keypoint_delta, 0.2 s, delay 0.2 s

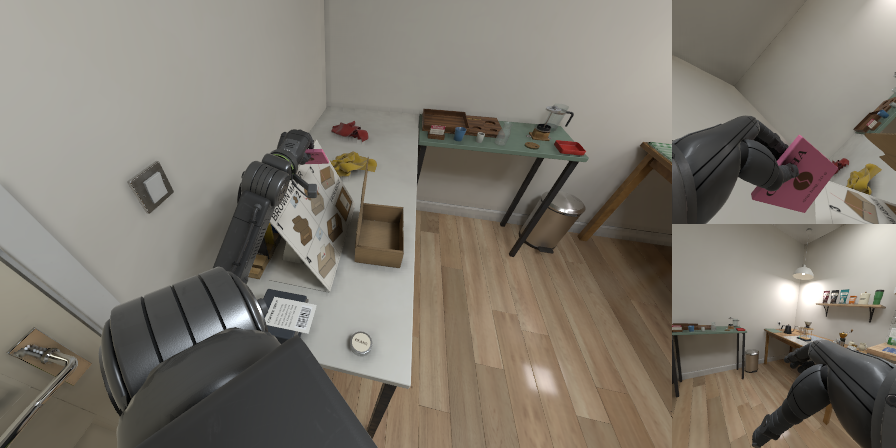R 489 430 -116, -1 72 69, 87 -34 37, 81, tips 13 -10 103, 18 89 104, 3 90 105, -11 90 102, -24 88 86. L -68 323 603, 14 63 77, -24 77 -59, 3, tips 14 -30 104, 18 -46 106, 4 -44 105, -10 -41 102, -23 -41 92. Base. Head 52 43. Camera 695, 0 68 73, 100 0 0

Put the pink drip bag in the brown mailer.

R500500500500500500500500500t500500500i500500500m500500500r500500500l500500500 L621497482490496507487502501t498474487i498520491m500506497r501504498l500499500 B500500500 E500500
